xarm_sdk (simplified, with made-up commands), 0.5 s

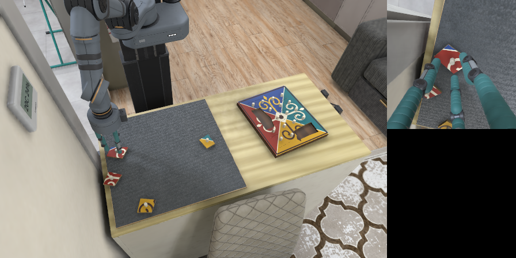R 516 -237 61, 0 -5 -100, -86 51 -3, 44. Base. Camera 1136 -127 921, -56 19 -81, 32 95 0
arm.set_servo_cartesian([516.1, -237.5, 60.8, -178.5, -2.3, -120.5])
arm.set_gripper_position(290)
base.move(0.0, 0.0, 0.0)

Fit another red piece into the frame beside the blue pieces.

arm.set_servo_cartesian([516.2, -237.7, 36.4, -178.6, -2.3, -120.6])
arm.set_gripper_position(116)
